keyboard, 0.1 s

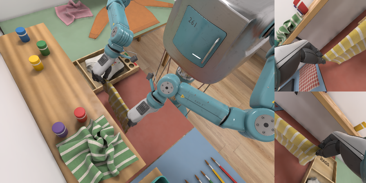R -82 635 432, 0 100 0, -79 0 -61, 0, tips 13 41 125, 22 49 125, 4 51 125. L 62 637 248, 0 100 1, 79 -1 61, 0, tips 16 -40 126, 21 -53 126, 7 -50 126. Base. Camera 866, 10 85 52, 99 -11 0

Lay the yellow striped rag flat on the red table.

R> f5 s1 L> f4
